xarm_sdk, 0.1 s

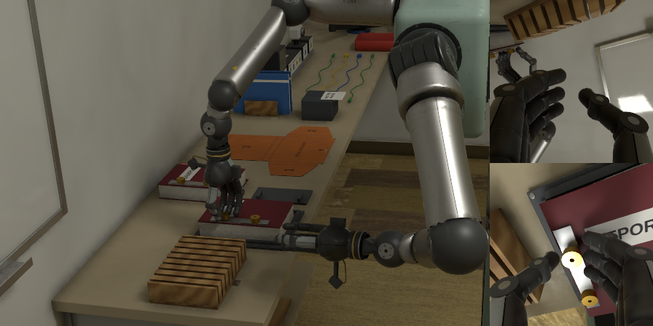R 573 -25 77, -1 1 -100, -26 -97 -1, 27, tips 0 -23 145, 23 21 146, 0 22 147, -23 22 147. L 357 200 138, 98 -18 -7, 19 91 37, 15, tips 0 18 144, 23 -15 146, 0 -15 146, -23 -15 146. Base. Camera -30 1720 956, 27 -89 -38, -96 -27 -6
right.set_servo_cartesian([572.9, -24.6, 77.0, -179.4, 0.6, -15.2])
right.set_gripper_position(183)
right.move_thumb(0.0, -22.9, 144.6)
right.move_index(23.0, 21.1, 146.3)
right.move_middle(0.0, 21.9, 147.0)
right.move_ring(-23.0, 21.5, 146.5)
left.set_servo_cartesian([356.7, 200.1, 138.0, 100.5, 68.1, 89.2])
left.set_gripper_position(101)
left.move_thumb(0.0, 17.5, 144.4)
left.move_index(23.0, -15.0, 146.0)
left.move_middle(0.0, -15.2, 146.3)
left.move_ring(-23.0, -15.3, 146.3)
base.move(0.0, 0.0, 0.0)

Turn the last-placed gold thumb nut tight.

right.set_servo_cartesian([572.1, -24.6, 76.7, -179.2, 0.2, 13.6])
right.set_gripper_position(182)
right.move_thumb(0.0, -22.7, 144.7)
right.move_index(23.0, 20.7, 146.2)
right.move_middle(0.0, 22.2, 147.1)
right.move_ring(-23.0, 21.6, 146.5)
left.set_servo_cartesian([356.5, 200.3, 138.2, 100.6, 68.1, 89.3])
left.move_thumb(0.0, 17.6, 144.2)
left.move_index(23.0, -15.8, 146.1)
left.move_middle(0.0, -15.1, 146.2)
left.move_ring(-23.0, -15.5, 145.9)
base.move(0.1, -0.1, 0.0)
